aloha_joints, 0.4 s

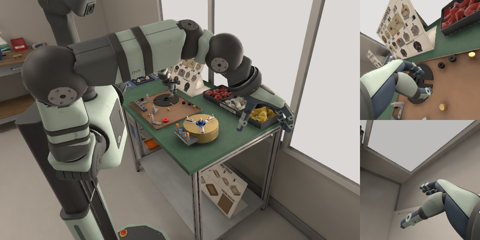R joints 168 24 26 92 45 -36 -29, 525 -249 458, 0 0 -100, 100 0 0, 81, tips 13 -10 103, 18 89 104, 3 89 105, -11 90 102. L joints 141 42 -46 98 5 8 17, 321 668 106, 2 0 -100, -26 -96 0, 36, tips 13 -15 104, 19 -63 105, 6 -64 105, -8 -34 55. Torso joints 797. Base. Camera 336 -665 762, 1 84 -54, 100 -6 -7
[2.465, 0.726, -0.798, 1.708, 0.085, 0.140, 0.304, 0.45, 0.013, -0.015, 0.104, 0.019, -0.063, 0.105, 0.006, -0.064, 0.105, -0.008, -0.034, 0.055, 2.934, 0.420, 0.453, 1.600, 0.780, -0.623, -0.509, 1.00, 0.013, -0.010, 0.103, 0.018, 0.089, 0.104, 0.003, 0.089, 0.105, -0.011, 0.090, 0.102, 0.797, 0.000, 0.000, 0.000]

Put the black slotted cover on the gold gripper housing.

[2.337, 0.972, -0.814, 1.305, 0.013, -0.037, 0.248, 0.45, 0.013, -0.015, 0.104, 0.019, -0.063, 0.105, 0.006, -0.063, 0.105, -0.008, -0.033, 0.055, 2.934, 0.420, 0.452, 1.599, 0.779, -0.623, -0.510, 1.00, 0.013, -0.010, 0.103, 0.018, 0.089, 0.104, 0.003, 0.089, 0.105, -0.011, 0.090, 0.102, 0.797, 0.000, 0.000, 0.000]
